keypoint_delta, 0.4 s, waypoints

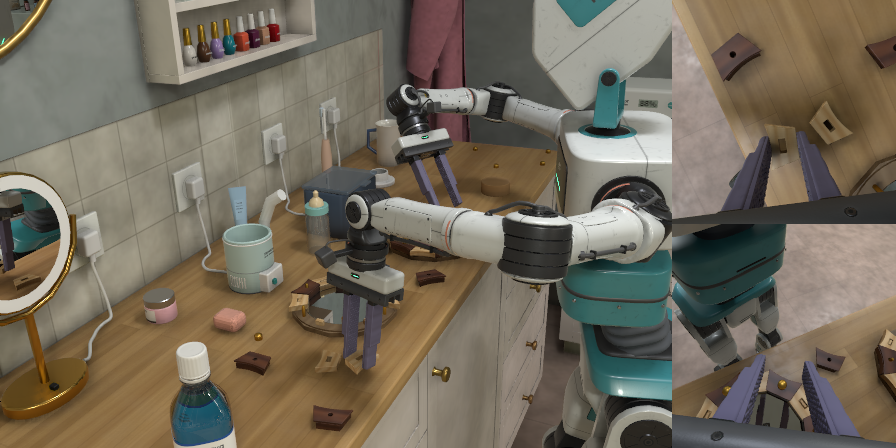R 214 582 1455, 31 76 -57, -88 0 -47, 47. L 6 676 1014, -10 99 -9, -72 -1 69, 33. Base. Camera 715, -2 39 92, 100 5 0

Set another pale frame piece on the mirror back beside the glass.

R500499500500501500500501500 L511450569509500501487500503 B500500500
